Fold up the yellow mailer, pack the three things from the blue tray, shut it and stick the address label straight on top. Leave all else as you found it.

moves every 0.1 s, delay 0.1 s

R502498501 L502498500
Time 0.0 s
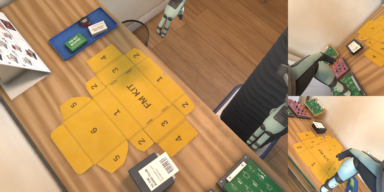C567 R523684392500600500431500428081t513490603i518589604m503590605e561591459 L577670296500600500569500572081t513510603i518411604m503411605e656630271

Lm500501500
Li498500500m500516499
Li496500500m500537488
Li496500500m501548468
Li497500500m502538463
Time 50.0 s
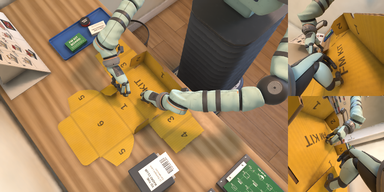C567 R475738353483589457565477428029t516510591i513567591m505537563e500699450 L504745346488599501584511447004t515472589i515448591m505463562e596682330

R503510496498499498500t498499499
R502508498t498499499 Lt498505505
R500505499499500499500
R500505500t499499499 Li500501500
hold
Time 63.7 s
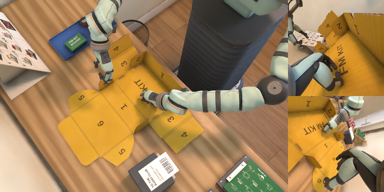C567 R459713361455589493551519416065t514497604i515586605m504562602e487680450 L503746346488599501584511447004t515473589i515449591m505463562e596682330

Ri502502500m500518500
Lt498506506
Rt499499500
R499500500
hold
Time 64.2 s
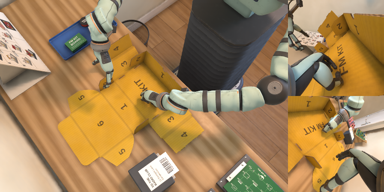C567 R459713361455589493551519416081t513490603i518588605m504589605e487680450 L504745346488599501584511447004t515472590i515448592m505463562e596682330

hold
R499508500501500501500t500503501i500497501m500496500 Lt499507505
R499515500501501501500t500504501i500495500m500495500
R499514500t500504501i500495500m500495500
R499510500t500505501i500498500m500495500
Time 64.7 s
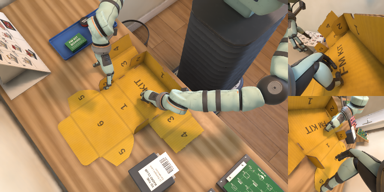C567 R459718362454589494550520416078t513493604i518582607m504585605e488682450 L503745346488599501584511447005t515473590i515448592m505463562e596682330

R499508500t500506500i500501499m500495500
R500507500i500503498m500495500 Lt499507505i500499500
R500507500t500504500i500508498m500495500
R500508500t500504500m500495500
R499508499t500505500m500495500
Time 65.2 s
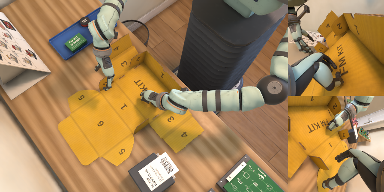C567 R459723362454589494550520416069t513500605i517584606m504578605e489684450 L503745346488599501584511447005t515473590i515447592m505463562e596682330

R499507499m500495500
R500506500t500504500m500495500
R500506500t500505500m500495500
R499506500m500495500 Lt499507505
R499506500t500504500m500495500 Li500501500
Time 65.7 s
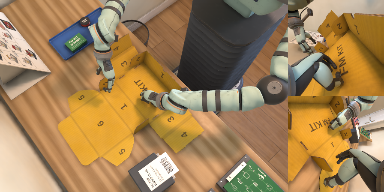C567 R459727361454589494550520416060t513507605i517587605m504570605e490685450 L503745346488599501584511447005t515473589i515447592m505463562e596682330

R500506500t500504500m500495500
R500505500t500504500m500495500
R500505500t500504500m500495500
R500505500t500504500m500495500 Lt499506504
R500504500m500495500
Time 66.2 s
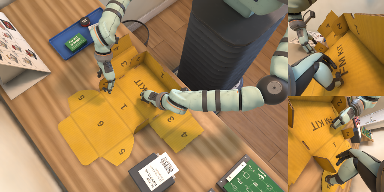C567 R459730361454589494550520416051t513512605i517587605m504563605e491687450 L503745346488599501584511447005t515473589i515448592m505463562e596682330

R500503500t500503500m500495500
R500503500t500503500m499495500
R500502499t500503500m499495500
Rt500503500m500495500
Rt500503500m500495500
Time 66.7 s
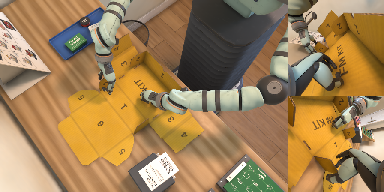C567 R459731361454589494550520416043t513516605i517587605m503556605e491687449 L503745346488599501584511447006t515474589i515448592m505463562e596682330

Rt500503500m500495500 Lt499505504
Rt500503500m500495500
R499500500t500503500m500495500
Rt500503500m500495500 Lt499504504
Rt500504500m500495500
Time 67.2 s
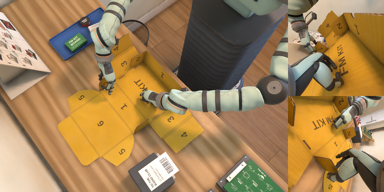C567 R459731361454589494550520416036t513520605i517587605m503548605e491687449 L503745346488599501584511447006t515474589i515448591m505463562e596682330

Rm500495500 Li500501500
Rt500504500m500495500
Rt500504500 Lt500503504
R500499501
Rt500503500
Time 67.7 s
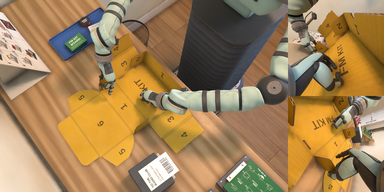C567 R459731361454589494550520416027t513525605i517587605m503542605e491687450 L503746346488599501584511447005t515473589i515448591m505463562e596682330

Rt499504500
hold
Rt500504500
Rt500504498i500497501m500498499
Rt502514495i500490503m501494497 Lt500503504
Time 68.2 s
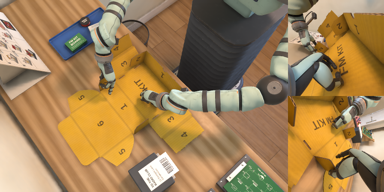C567 R459731362454589494550520416024t513528605i517587605m503542606e491687450 L503746346488599501584511447005t515473589i515448591m505463562e596682330

Rt503522490i500483503m501491495
Rt503523489i500483502m501490494 Li500501501
Rt502521490m500488493
Rt502519492i500494501
Rm501485492 Lt499502504
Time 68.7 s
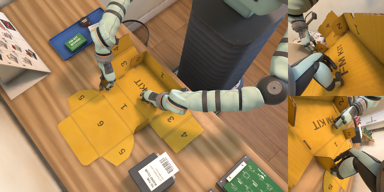C567 R459731362454589494550520416011t513533603i517568608m504544606e491687450 L503745346488599501584511447005t515473589i515448591m505463562e596682330

hold
hold
R502497502501501500500 Lt500502503
R505494504502501499500 L501510501
R508492507502500497500
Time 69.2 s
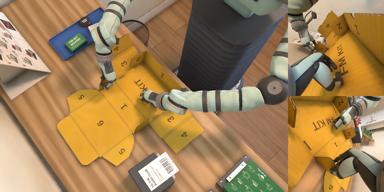C567 R460730362455589495550521416010t513533603i517566609m504544606e491687451 L503745346488599502584511447005t515473589i515448591m505463562e596682330

R512491509502500497500
R515491511503501497500 Lt499502504i499500501
R517492512504500496500
R518494513504500495500i500499500m501484491
R520498513503501495500 L501510499
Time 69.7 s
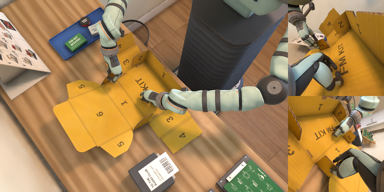C567 R468726368460592500551522417009t513534603i517566609m504543606e488688456 L503746347488599502584511447004t516472588i515449591m505463562e596682330

R519503513503501496500 Li499499502
R517507513504500496500t503520492i500496499m502482491 Lt498503504
R515510512504500495500t504529491i500489495
R512513511504501495500 Lt498504504
R508514509503501496500
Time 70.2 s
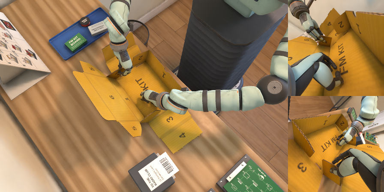C567 R478728375467594504553522418001t513536605i517555605m503543607e488690461 L504746346487599502584512447003t515471589i515448591m505463562e596683331

R504515507503500497500t503527488i500501499m502483491 Lt497505505
R501515504
R498514502 Lt497506505
R495512502t499522489m502481489 Lt497507505
R494511501
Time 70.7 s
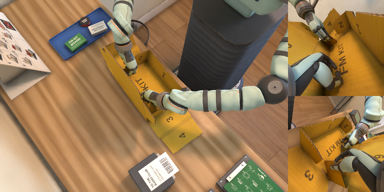C567 R481732376469595506554522419000t517542604i517556604m503546608e489692462 L504745346487599502584512448003t515471589i515448592m505463562e596683331

Rt497519491m502479488 Lt497508505
hold
Rt495517492 Lt497509505
hold
L500509499t497509505
L501501499t497509505
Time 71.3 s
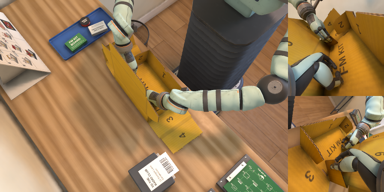C567 R481733376469595505554522419000t517542604i517556604m503547608e489693462 L504745346487599502584512448003t515471589i515448592m505463562e596683331

Rt494517491 L501491500t497510505
Rt499524487m502482491 L500477501
L501465502t501500500i500500499
L502461503t502494498
Rt499521488i500497499m503484492 L502462503t502493497
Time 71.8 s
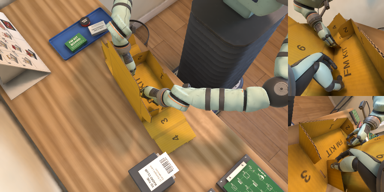C567 R480733376469595506554522419000t517545603i517558604m501545608e489692462 L504733346488599501584511447010t513478593i515448592m505463562e598674326

L501468503e501480494
L500476502e500484496
L500487501
hold
Rt498520489 L500499501
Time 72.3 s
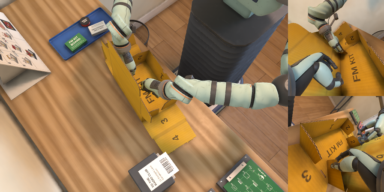C567 R480733376469595506554522419000t517545603i517558604m502545608e489693462 L505722347488599502584511447005t514473591i515448592m505463562e599667324

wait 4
L501498502
hold
L500499501
hold
hold
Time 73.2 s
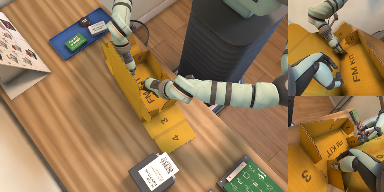C567 R480733376469595506554522419000t517545603i517558604m502545608e489693462 L505722347488599502584511447005t514473591i515448592m505463562e599667324

Lt500501501i500499501m500500501
Lt500505506i499492508m499501508
Lt500517513i498479513m498490528
Lt499530512i501471511m498465540
Lt500532507i503475505m498453535
Lt499521501i502486500m499460517
Lt499510499i503492499m500478503
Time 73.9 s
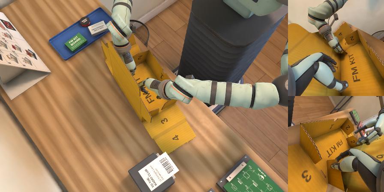C567 R480733376469595506554522419000t517545603i517558604m502545608e489693462 L505722347488599502584511447068t514504605i515417605m503429605e599667324

Lt499504499m501487499
Li502497499
hold
Lm500498500
Rt497519490m503482491 L501499501498501501500t500496501i500507501m500505500
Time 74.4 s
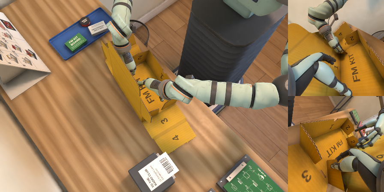C567 R480733376469595506554522419000t517545603i517558604m502545608e489693462 L505722347488599502584511447081t513510603i518411604m504411605e599667324

L504499499494503503500i500509501
L506499498491504505500t500495501i500508501
L507499498490505506500t499494500i500506500m500505500
L508499497489505507500t499494500i500506500m500505500
L509500496487506508500m500505500
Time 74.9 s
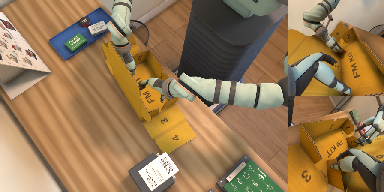C567 R480733376469595506554522419000t517544603i517558604m503545608e489693462 L507722345479597489579510440071t513503605i517421605m504417605e604666322

L510500496486506509500t500495500i500506500m500505500
L510500496486506509500t500495500i500506500m500505500
L509500495486507508500t500495500i500506500m500505500
L509500495486507508500t500495500i500506500m500505500
L510500496486507509500t500495500i500505500m500505500
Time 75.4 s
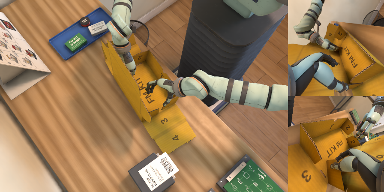C567 R480733376469595506554522419000t517544603i517557604m503545608e489693462 L512722341461586468570505429056t512496604i517430605m504425605e613668320

L510500496486506509500t500495500i500505500m500505500
L509502496487506508500t500495500i500505500m500505500
L507507497489505506500t500495500i500505500m500505500
L505511498492503505500t500495500i500505500m500505500
L503513499495502504500t500496500i500505500m500505500
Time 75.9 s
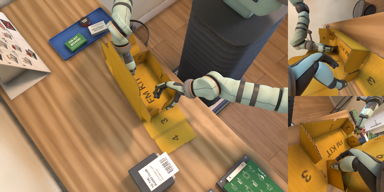C567 R480733376469595506554522419000t517544603i517557604m503545608e489693462 L516724338445570455561497421042t512489604i517438605m504432605e622674320

L501514500496502502500t500496500i500505500m500505500
L499514500t500496500i500504500m500505500
L497513498t500496500i500505500m500505500
L494511497t500495500i500505500m500505500
L492508497t500495500i500505500m500505500
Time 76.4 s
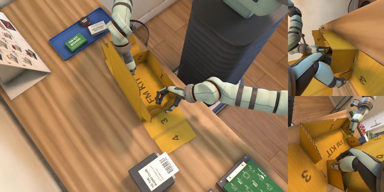C567 R480733376469595506554522419000t517544603i517557604m503545608e489693462 L516732337442566453560496420029t512484605i517445605m504440605e621679322

L490504496t500495500i500505500m500505500
L489503495t500495500i500505500m500505500
L490505495t500495500i500505500m500505500
L492505496t500495500i500505500m500505500
L493505497t500495500i500505500m500505500
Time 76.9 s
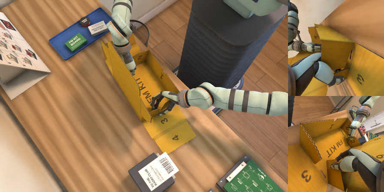C567 R480733376469595506554522419000t517544603i517557604m503545608e489693462 L510736334442566453560496420015t513477605i517452605m504447605e615679322

L494505497t500495500i500505500m500505500
L495504498t500497500i500504500m500505500
L497504499t500501500i500501500m500505500
L498504499i500500499m499505500
L500504500t500498500i500503499m499500500
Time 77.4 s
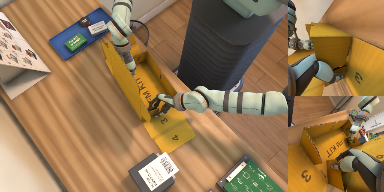C567 R480733376469595506554522419000t517544603i517557604m503545608e489693462 L508738332442567453560496420006t513473605i517456606m504454606e612678323

L501504500t501487496i500509497m500502498
Lt502477491i499514494m501504496
L501503499t503474488i498518491m501507496
hold
Li498518490
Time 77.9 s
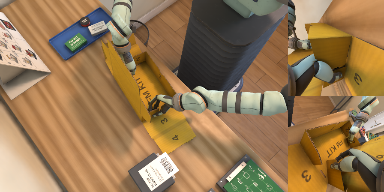C567 R480733376469595506554522419000t517544603i517557604m503545608e489693462 L507739332443568454560496420000t512468603i518459605m504457604e611678323

hold
R500499500500500500500 Li498518491
hold
hold
hold
R501499501500500500500
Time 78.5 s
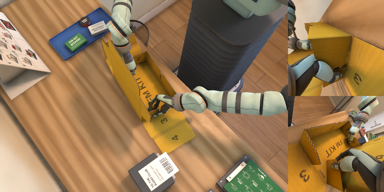C567 R480733376469595505554522419000t518545603i517558604m503545608e489693462 L507739332443568454560496420000t512468604i517459605m504457604e611678323

hold
hold
R499499500t495518490i500495499m502483490
hold
R501499501500500500500
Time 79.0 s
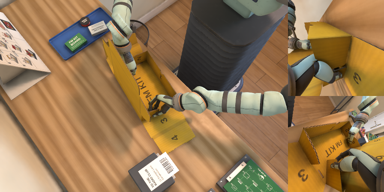C567 R480733376469595505555522419000t518545603i516559604m503544608e489693462 L507739332443567453560496420000t512469604i517459605m504457604e611678323

hold
hold
hold
Rt497510495i501497500m502490495 Lt505476489i498517491m500506497
Rt499502499i500499500m500498499
Rt500499500i500501500m500501500
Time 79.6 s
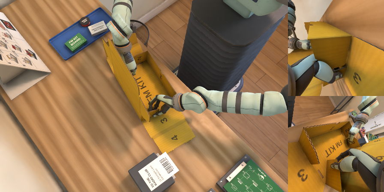C567 R480733376469595505555522419000t518544603i516559604m503544608e489693462 L507739332443567453560496420000t512469604i518459605m504457604e611678323

Rt499499500i500502500m499501500
Rt499499499i500503500m500502499
Rt499498499i500503500m500502499
Rt497487500i500508501m500510500
Rt495475500i501514501m500517497
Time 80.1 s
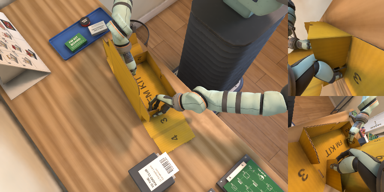C567 R480733376469595505555522419003t518540603i516563605m502548607e489693462 L507739332443567453560496420000t512469604i518460605m504457604e611678323

Rt495472500i501517501m501514498
Rt496481501i501512500m501511498
Rt498491501i501504500m501505500
Rt499498501i501499500
Ri500496500
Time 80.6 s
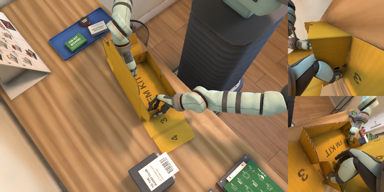C567 R480733376469595505555522419044t513514604i518578606m503564605e489693462 L507739332443567453560496420000t512469604i518460605m504457604e611678323

Ri500496500
Ri500495500
Ri500496500m500499500
Ri500495500
Ri500495500
Ri500495500
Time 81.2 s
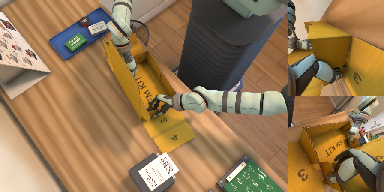C567 R480733376469595505555522419040t513515604i518571606m503564605e489693462 L507739332443567453560496420000t512469604i518460605m504457604e611678323

Ri500496500
Ri500496500 Lt506476489i498516492
Ri500496500
R500500501
R498503502501501500500
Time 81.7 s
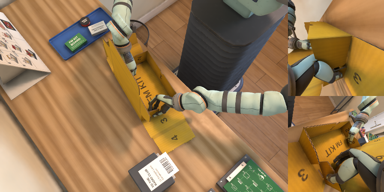C567 R480733376469595505555522419037t513515604i517565606m503563605e489693463 L507739332443567453560496420000t513469604i518459605m504457604e611678323

R497503502501502500500
hold
R501495501
R502486501 L501501499
R504475501500500499500
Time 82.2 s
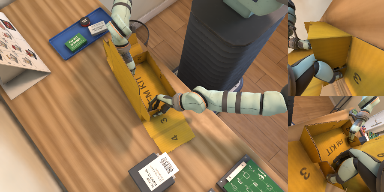C567 R480733377469595506553523418036t513515604i517564606m503563605e488692463 L507739333443567453560495420000t513469604i517459605m504457604e611678323

R507463504499501496500 L501500499
R510456512497503491500 L501499499
R510458524493506484500 L501498499
R506467535490507479500
R498476544488506478500
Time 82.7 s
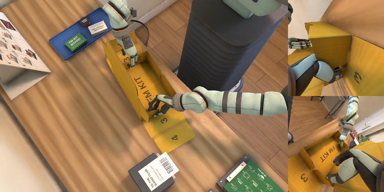C567 R484713384487599500551507414036t513515604i517564606m503563605e483686475 L507738332442567453560496420000t513469604i517459605m504457604e612678323

R489486548486504480500
R481497549486502485500e513519553
R479504546487501490500e516518543
R481506537490500492500e515513532
R486504526493500495500
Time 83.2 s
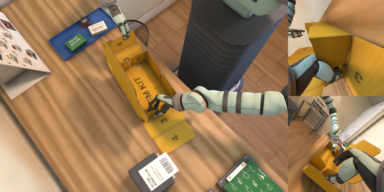C567 R477709408514596475544471415036t513515604i517564606m503563605e489694502 L507738332442566453560495420000t513469604i517459605m504457604e612678323

R494502513
R500501504499500499500
R501499500
hold
R501501503
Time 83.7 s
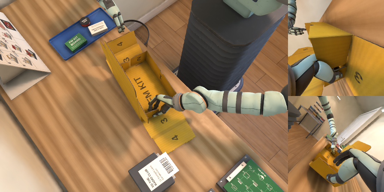C567 R474710413518594470542465416036t513515604i517564606m503563605e490695504 L507738332442566453560496420000t513469604i517459605m504457604e612678323

R501506511500501500500
R502512514500502500500 L501501500
R503519508498501499500
R504524501497501498500
R504525496497500498500
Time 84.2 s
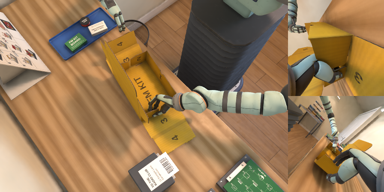C567 R475718417518593468540463416036t513515604i517564606m503563605e495700508 L507738332442566453560495420000t513469604i517459605m504457604e612678323

R507519491496500498500
R511507483495500497500
R515498476494500497500
R516494474493500497500
R516493475492500496500m500501500
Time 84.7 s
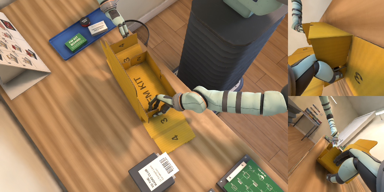C567 R480724408523588459538453420036t513515604i517564606m503563605e499708502 L507738332442567453560495420000t513469604i517459605m504457604e612678323

R515496476492500495500
R515499476494500496500
R515502476
R513503477
R510504478503500502500
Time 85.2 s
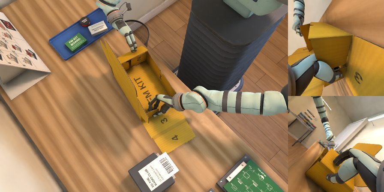C567 R488723394529582451535443426036t513515604i517563605m503564605e502713492 L507738332442567453560495420000t513469604i517459605m504457604e611678323

R507505480507500505500
R506505485512501507500
R506505490516501509500
R505505492517500510500
R504505494516500509500e487487484 Lm500507496
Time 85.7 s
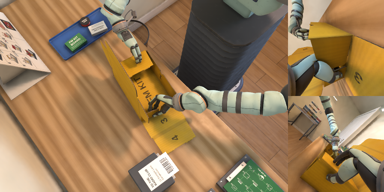C567 R492727386518593468540464416036t513515604i517563606m503564605e495706485 L507738332442567453560495420000t513469604i517459605m504457604e612678323

R504505495515500509500m500499500
R503505496512500507500
R502502498506500503500
Rt501504500
hold
